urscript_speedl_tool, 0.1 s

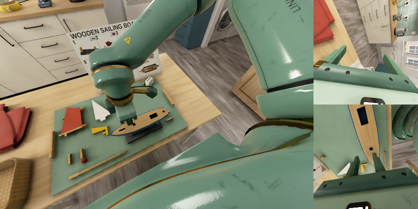R -106 352 168, -8 100 -1, 39 2 -92, 38. L -589 58 233, -33 64 69, 21 -66 72, 110. Base. Camera 488, 0 84 54, 100 0 0

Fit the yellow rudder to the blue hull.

speedl(in_tool([-0.245, -0.074, 0.078, 0.11, -0.54, 0.33]), a=5) # right
rq_move(168) # right
speedl(in_tool([0.000, 0.000, 0.000, 0.00, 0.00, 0.00]), a=5) # left
rq_move(0) # left
set_base([0.000, 0.000, 0.00])
